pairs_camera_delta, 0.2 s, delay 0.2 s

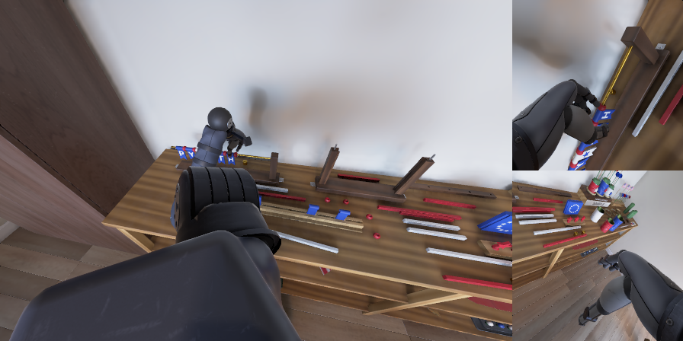R 502 296 145, 0 70 72, 94 -25 24, 96, tips 15 -12 123, 21 106 124, 4 106 125, -13 107 122, -28 104 102. L -94 -78 724, -27 63 73, -54 53 -65, 22, tips 15 -21 124, 15 -73 125, 6 -43 74, -10 -40 66, -22 -40 59. Base. Head 70 46. Camera 1487, 0 -70 -72

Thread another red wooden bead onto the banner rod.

R: position x=+0 y=+0 z=+0 | L: position x=+113 y=+36 z=-28 rotation rx=-9.6 ry=+11.9 rz=+4.2 thumb thumb_x=+0 thumb_y=+0 thumb_z=+0 index index_x=+0 index_y=+0 index_z=+0 middle middle_x=-1 middle_y=+0 middle_z=+0 ring ring_x=+0 ring_y=+0 ring_z=+0 little little_x=+0 little_y=+0 little_z=+0 | base forward=+0 left=+0 turn_left=+0.0 | head pan=-0.1 tilt=+0.0
